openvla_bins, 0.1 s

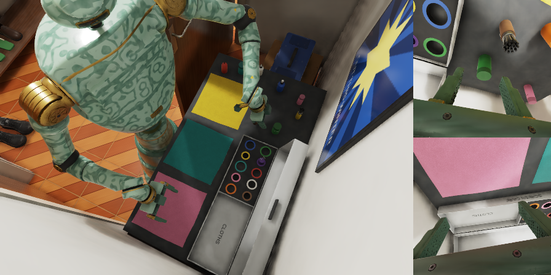R -147 265 1126, 49 46 74, 33 -88 33, 110. L 258 -79 1272, 41 40 82, 27 -91 31, 58. Base. Camera 1299, -5 -36 -93

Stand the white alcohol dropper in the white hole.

128 128 128 128 128 128 255 129 111 134 128 125 114 134 128 128 128
